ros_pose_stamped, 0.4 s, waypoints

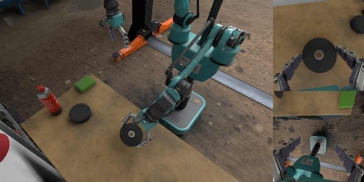R 600 -246 260, 1 21 -98, -21 -95 -21, 116. L 891 86 64, 50 -30 -81, -18 -95 25, 113. Camera 1133 321 829, -48 -40 -78, -65 76 1
right_pose: {position: {x: 0.5999, y: -0.2456, z: 0.2598}, orientation: {x: -0.988, y: 0.106, z: 0.005, w: 0.108}}
right_gripper: {position: 0.1160}
left_pose: {position: {x: 0.8908, y: 0.0860, z: 0.0636}, orientation: {x: 0.951, y: -0.051, z: 0.269, w: 0.145}}
left_gripper: {position: 0.1133}

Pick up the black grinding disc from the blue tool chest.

right_pose: {position: {x: 0.6766, y: -0.1996, z: 0.2569}, orientation: {x: -0.931, y: 0.255, z: 0.002, w: 0.262}}
left_pose: {position: {x: 0.8780, y: 0.0363, z: 0.1224}, orientation: {x: 0.864, y: -0.080, z: 0.336, w: 0.366}}
left_gripper: {position: 0.1010}
